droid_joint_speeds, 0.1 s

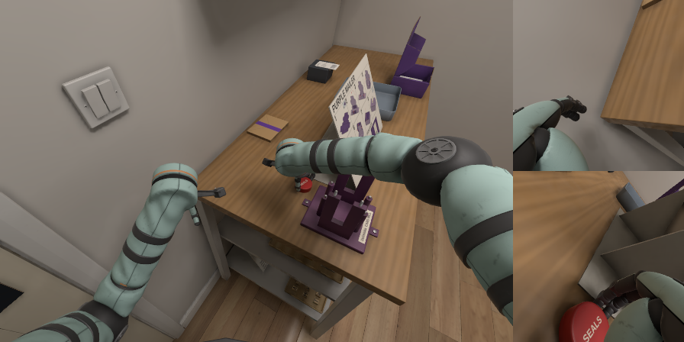R joints 96 16 -112 59 93 -78 127, 609 -58 858, -4 -8 -100, 86 -51 0, 46, tips 13 10 105, 18 69 105, 3 68 105. L joints 23 17 -12 125 53 -149 108, 445 241 915, 0 0 -100, -84 -54 0, 81, tips 12 31 89, 18 -110 90, 3 -111 90. Torso joints 265. Base. Head 9 40. Camera 131 14 1394, 68 11 -72, 15 -99 -1

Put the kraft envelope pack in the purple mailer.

[0.14, 0.11, 0.05, 0.19, 0.09, -0.11, 0.06, 0.61, -0.015, 0.008, -0.008, 0.000, 0.000, 0.000, 0.000, 0.000, 0.000, 0.00, 0.00, 0.00, 0.00, 0.00, 0.00, 0.00, 0.00, 0.000, 0.000, 0.000, 0.000, 0.000, 0.000, 0.000, 0.000, 0.000, 0.000, 0.000, 0.000, 0.00, 0.00, 0.00]
